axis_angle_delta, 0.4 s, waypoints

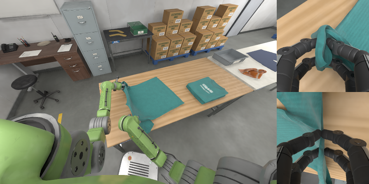R 362 87 931, 40 -3 -92, -45 86 -23, 0, tips 18 -7 144, 18 4 143, -18 8 144, -18 -8 145. L 705 286 936, 71 -19 -68, -26 -96 0, 1, tips 18 10 145, 18 -7 143, -18 -9 144, -18 7 144. Base. Head 10 52. Camera 110 11 1639, 60 11 -79, 17 -98 0

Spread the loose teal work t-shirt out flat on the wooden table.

right position: -0.2 0.2 0.1; rotation: -0.44 -0.79 0.43 0.1; thumb: 0.0 2.2 -1.3; index: 0.0 -3.1 -2.1; middle: 0.0 -3.2 -2.2; ring: 0.0 3.3 -2.2
left position: -0.1 0.3 0.0; rotation: -0.92 -0.26 0.30 0.2; gripper: 0.0; thumb: 0.1 -2.3 -1.3; index: 0.0 3.0 -1.9; middle: 0.0 3.1 -1.9; ring: 0.0 -3.1 -1.9
base: 0.0 0.0 0.0
head: 0.2 0.0
